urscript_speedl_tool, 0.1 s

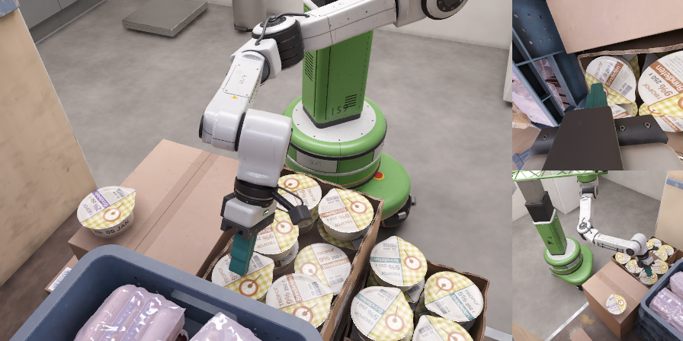R -63 627 417, -25 87 -43, 43 50 76, 0. Camera 1036, -4 70 71, 100 6 0

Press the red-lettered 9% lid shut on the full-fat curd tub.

speedl(in_tool([0.000, 0.032, 0.055, 0.00, 0.00, 0.00]), a=5)
rq_move(255)
